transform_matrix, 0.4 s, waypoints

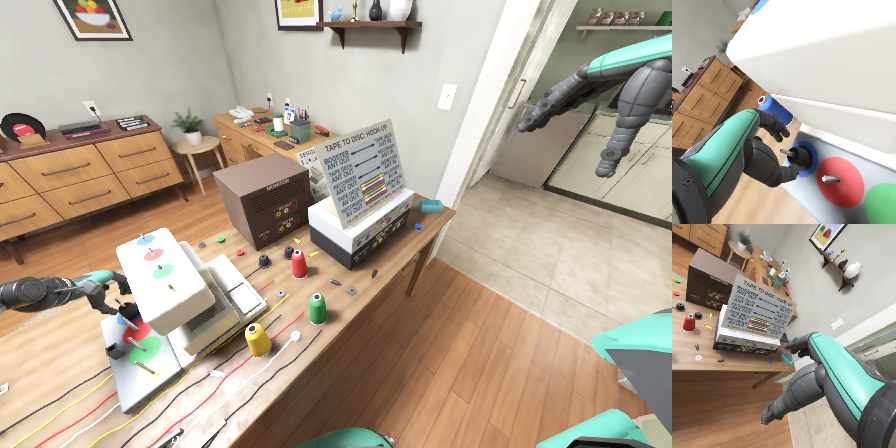R 314 -404 545, 14 -1 -99, 99 0 14, 96, tips 15 -12 123, 21 106 124, 4 106 125, -13 107 122, -28 104 102. L 574 450 95, 0 -1 -100, -100 10 0, 44, tips 15 -17 125, 24 -76 125, 7 -76 125, -10 -39 64, -22 -39 58. Base. Head -15 38. Camera 104 -23 656, 73 -21 -65, -27 -96 1
right matrix: -0.001 0.990 0.140 0.314 1.000 0.002 -0.005 -0.404 -0.006 0.140 -0.990 0.545; gripper: 0.096; thumb: 0.015 -0.012 0.123; index: 0.021 0.106 0.124; middle: 0.004 0.106 0.125; ring: -0.013 0.107 0.122; little: -0.028 0.104 0.102
left matrix: -0.100 -0.995 -0.002 0.574 -0.995 0.100 -0.009 0.450 0.010 0.001 -1.000 0.095; gripper: 0.044; thumb: 0.015 -0.017 0.125; index: 0.024 -0.076 0.125; middle: 0.007 -0.076 0.125; ring: -0.010 -0.039 0.064; little: -0.022 -0.039 0.058
base: 0.000 0.000 0.000
head: -0.270 0.663

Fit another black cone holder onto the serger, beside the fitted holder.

right matrix: -0.001 0.990 0.140 0.314 1.000 0.002 -0.005 -0.405 -0.006 0.140 -0.990 0.545
left matrix: -0.101 -0.995 -0.004 0.573 -0.995 0.101 -0.012 0.451 0.012 0.003 -1.000 0.135; gripper: 0.045; middle: 0.006 -0.076 0.125; ring: -0.010 -0.040 0.066; little: -0.021 -0.039 0.059
